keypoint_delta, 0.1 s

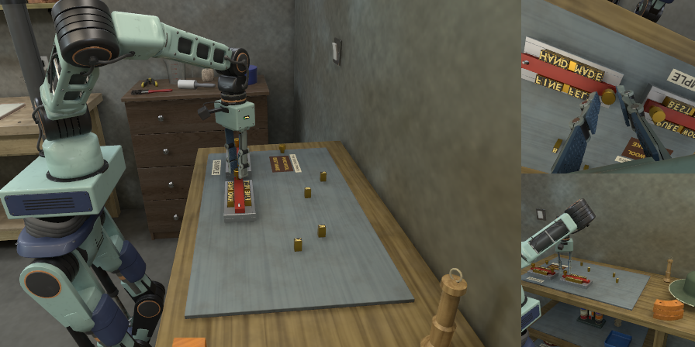R -75 436 934, 0 100 0, -65 0 76, 31. Base. Camera 517, -1 44 90, 100 3 0

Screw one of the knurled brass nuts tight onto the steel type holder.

R500500500493500508507500492 B500500500
